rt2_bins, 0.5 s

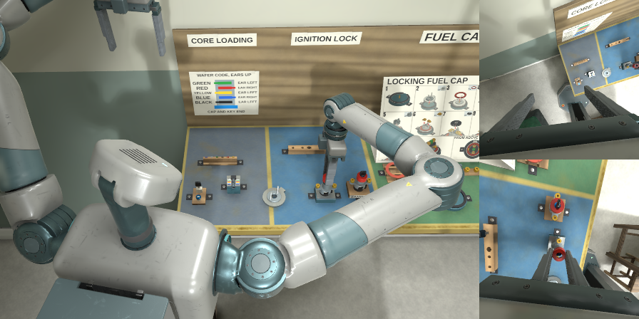R 538 -384 100, -15 -3 -99, -97 -18 16, 31. L 561 174 500, 0 0 -100, 0 -100 0, 128. Base. Camera -317 -287 1133, 64 14 -75, 19 -98 -2

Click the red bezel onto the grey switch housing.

0 126 127 124 129 119 128 255 128 128 128 128 128 128 0 128 128 128
